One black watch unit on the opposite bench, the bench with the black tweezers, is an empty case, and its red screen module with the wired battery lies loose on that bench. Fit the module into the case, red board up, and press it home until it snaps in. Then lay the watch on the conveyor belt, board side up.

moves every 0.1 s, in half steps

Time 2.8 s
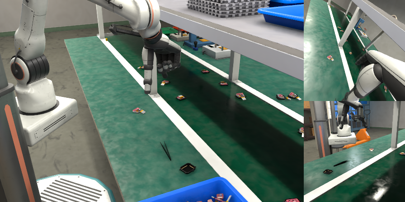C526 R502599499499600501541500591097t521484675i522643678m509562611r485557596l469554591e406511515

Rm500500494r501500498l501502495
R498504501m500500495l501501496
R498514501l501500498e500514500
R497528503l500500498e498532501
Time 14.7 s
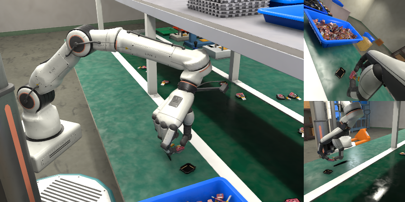C526 R517642452499600499432498427018t524538655i525592657m509563591r486560582l469559574e437563513

R523498478497528503500
R516500484498518501500
R508498491500508500500
hold
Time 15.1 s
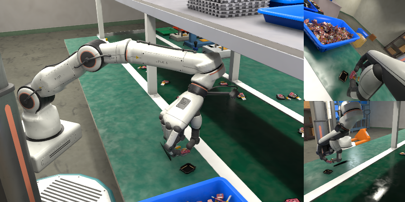C526 R521642449497600498423497436018t524538655i525592657m509563591r486560582l469559574e446576509

hold
hold
hold
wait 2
R497498503
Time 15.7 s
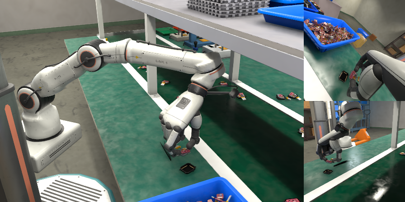C526 R521642449498600498424497436018t524538655i525592657m509563591r486560582l469559574e446576509

hold
hold
hold
R503506495
R508518488
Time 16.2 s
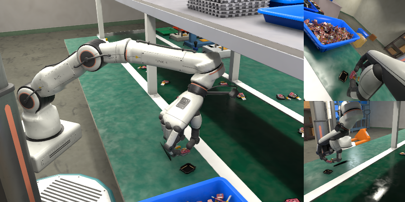C526 R521643448498600498424497435018t524538655i525592657m509563591r486560582l469559574e446576508

R512534480
R514540476
R510536484
R503524495
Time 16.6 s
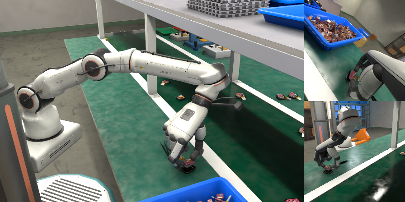C526 R524651444497600499424497436018t524538655i525592657m509563591r486560582l469559574e450584506

R500512500
R498502501
hold
hold
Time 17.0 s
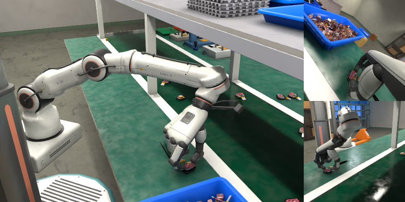C526 R524653444497600498424497436018t524538655i525592657m509563591r486560582l469559574e450584506

R497500500497498500500
R497502500
R496504501
R498504501
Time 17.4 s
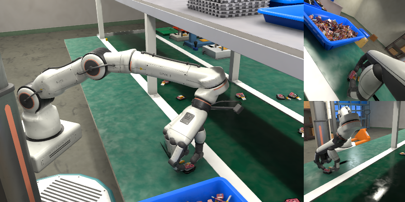C526 R523653444498600497424496435018t524538655i525592657m509563591r486560582l469559574e450583506

hold
hold
hold
hold
Rt501508497i501492496m500500501r500500501
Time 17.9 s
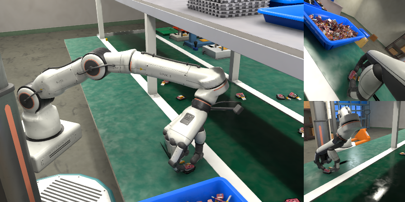C526 R524654444498600497424496435018t524538655i525592657m509563591r486560582l469559574e450583506

R500498503t502513495i502487494
Rt502517494i503484492m501500500r500500499l501500499
R498498501t501513496i502488495m500500499l500500499
Rt500504499i501496499r500500499
